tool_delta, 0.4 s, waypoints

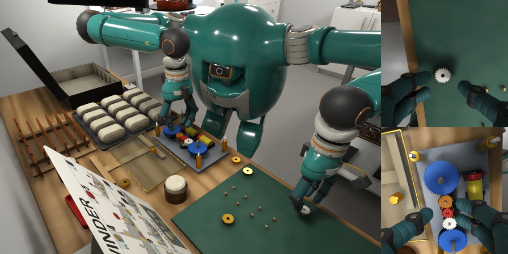R -37 405 604, 0 100 0, 82 0 57, 28, tips 0 -23 145, 12 22 147, -12 22 146. L 251 439 355, 0 100 1, -83 0 -56, 34, tips 0 26 146, 12 -24 147, -12 -25 147. Base. Camera 1291, 0 57 82, 100 1 0

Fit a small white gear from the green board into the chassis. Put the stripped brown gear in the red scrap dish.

R501501537500500501487t500507501i500491500m500492501 L502498527500500500486t500492500i500507500m500508500
